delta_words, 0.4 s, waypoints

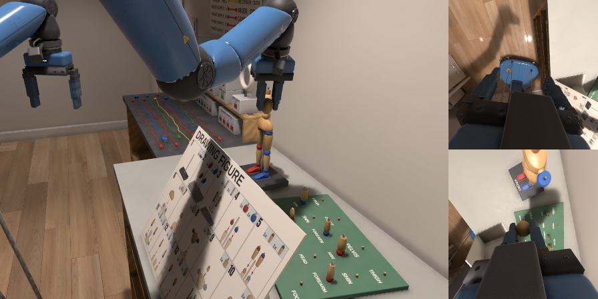R 118 256 859, -3 99 16, 98 0 18, 28. L -414 264 845, 0 100 0, 100 0 -1, 94. Base. Camera 1325, 1 41 91, 100 -3 0

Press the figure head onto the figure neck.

R right 12 up 34 away 85 tipaway 0 close 28 L away 1 B500500500
